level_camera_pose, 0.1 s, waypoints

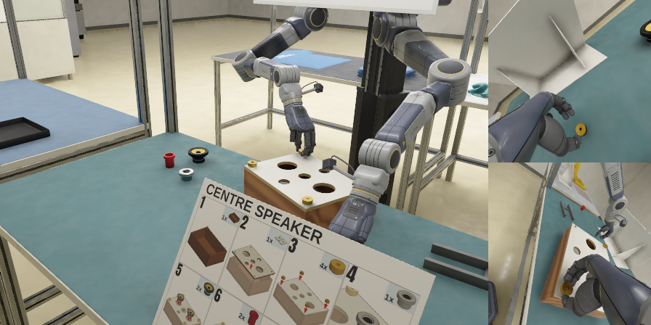R 186 499 1221, 0 100 1, 33 1 -94, 22, tips 11 27 124, 23 66 125, 6 63 124, -10 43 56, -22 42 51. L 207 557 746, 0 100 0, 62 0 79, 38, tips 15 -20 125, 24 -73 126, 6 -73 125, -10 -40 66, -21 -39 59. Base. Camera 1433, 0 41 91, 100 -1 0
R547625555500600501533501406022t500500500i500500500m500500500r500500500l500500500 L552639436500600500562500579038t500500500i500500500m500500500r500500500l500500500 B500500500

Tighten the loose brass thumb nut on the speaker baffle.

R546625555500600500587500451024t501499499i500499500m500501500 L552639437
